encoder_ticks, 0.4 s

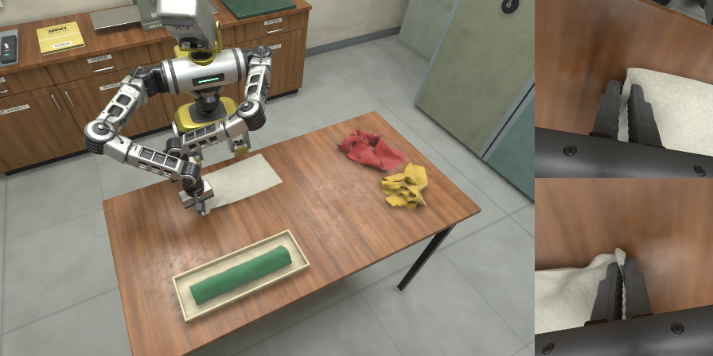R joints 92 36 -116 101 -93 64 55, 425 -144 813, 0 3 -100, 19 -98 -3, 5. L joints 85 -21 -110 77 -90 73 -69, 292 -170 814, 0 3 -100, -19 98 3, 10. Torso joints 392. Base. Camera 1185 -157 1845, -61 22 -76, 33 94 1
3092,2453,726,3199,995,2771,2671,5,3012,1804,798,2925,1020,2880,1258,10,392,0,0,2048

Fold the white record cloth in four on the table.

3087,2444,726,3196,991,2768,2679,0,3011,1813,796,2934,1022,2879,1258,5,391,0,0,2048
